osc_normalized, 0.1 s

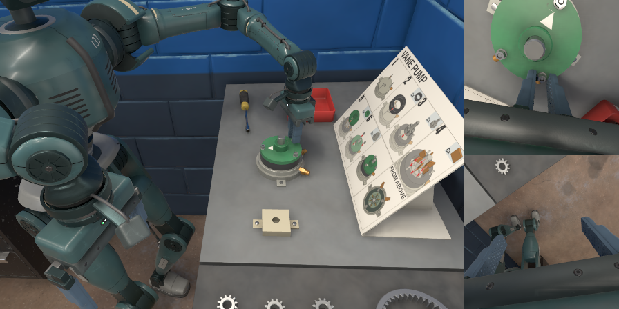R 385 -287 245, 0 0 -100, 0 -100 0, 110. L 511 267 78, 1 -1 -100, -60 80 -1, 17. Base. Camera 639 -440 636, -31 69 -66, 93 37 -6

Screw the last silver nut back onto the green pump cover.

[0.000, 0.000, 0.000, 0.000, 0.000, 0.000, -1.00, 0.000, 0.000, 0.000, 0.000, 0.000, 0.000, 1.00, 0.000, 0.000, 0.000]
